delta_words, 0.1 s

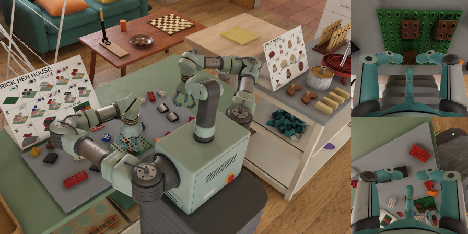R 100 1012 1268, 0 100 0, -18 0 -98, 32, tips 0 -24 133, 21 12 133, -20 12 132. L -136 1075 1043, -3 100 2, 29 -1 96, 32, tips 0 24 132, 20 -12 133, -22 -13 133. Base. Camera 1965, 4 65 76, 100 -6 0

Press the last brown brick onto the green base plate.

R right 0t500501500i500500500m500500500 L up 24 tipnear 1 tipright 1 open 1t500500500i500500500m501500500 B500500500
